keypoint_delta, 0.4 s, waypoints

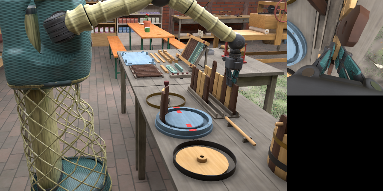R 500 488 1468, 0 100 -1, 98 1 18, 13. Base. Camera 666, 0 36 93, 100 -1 0

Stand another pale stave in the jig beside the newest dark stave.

R494475500514500502490500498 B500500500
